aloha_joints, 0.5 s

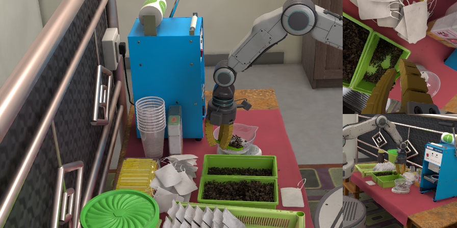R joints -21 59 80 35 -48, 554 194 111, 9 3 -100, 94 -35 7, 17. Torso joints 187. Camera -157 1509 1024, 49 -73 -47, -85 -53 -5
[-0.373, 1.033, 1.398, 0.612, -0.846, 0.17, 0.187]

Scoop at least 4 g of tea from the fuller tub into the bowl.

[-0.186, 1.070, 1.301, 0.612, -0.908, 0.09, 0.187]
